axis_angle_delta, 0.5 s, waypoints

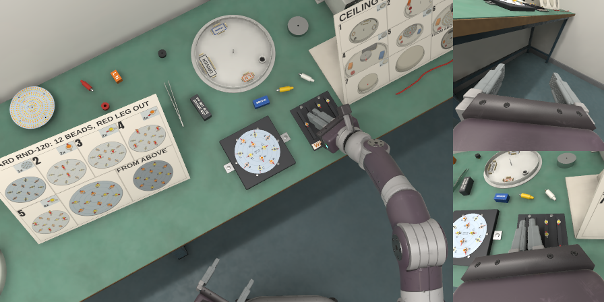R 685 -18 846, 63 49 -60, 61 -79 0, 7. L 289 205 738, 82 -51 -26, -53 -85 2, 94. Base. Camera 238 216 2218, 25 0 -97, -2 -100 0

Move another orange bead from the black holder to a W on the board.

right position: -3.0 7.7 0.7; rotation: 0.00 0.01 -1.00 34.8; gripper: 0.7
left position: 0.0 0.0 0.0
base: 0.0 0.0 0.0
